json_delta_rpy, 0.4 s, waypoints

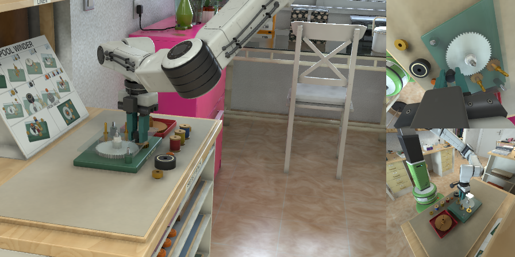R 694 -8 75, 0 0 -100, 96 -28 0, 23. Base. Camera 281 1294 554, 19 -93 -32, -98 -21 3

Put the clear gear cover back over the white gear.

{"arm": {"position": {"x": -0.3, "y": 0.1, "z": -1.1}, "rotation": {"roll": 0.1, "pitch": 0.0, "yaw": 0.0}, "grip": 0.36}, "base": {"forward": -0.1, "left": 0.0, "turn_left": 0.0}}
